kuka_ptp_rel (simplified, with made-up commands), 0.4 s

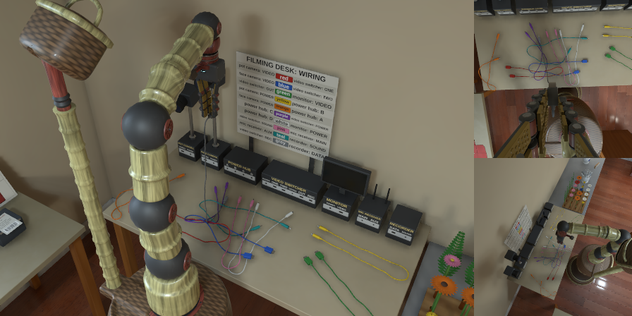R joints -15 -9 8 88 0 93 15, 431 112 1452, 0 0 -100, 1 -100 0, 16. Torso joints 294. Base. Camera -595 -626 2271, 66 41 -63, 52 -85 -1

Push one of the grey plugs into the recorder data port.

PTP_REL {A1 -0.63, A2 -3.06, A3 -0.27, A4 1.44, A5 -1.10, A6 -3.65, A7 0.59}
GRIP(0.0)
